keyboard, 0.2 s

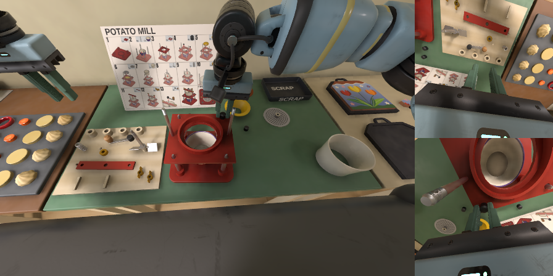R 47 304 292, 0 100 1, -99 0 10, 18. L -358 227 280, 1 100 0, -100 1 -7, 26. Base. Head -4 56. Camera 452, 0 83 55, 100 0 0

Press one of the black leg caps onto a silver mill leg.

R> z11
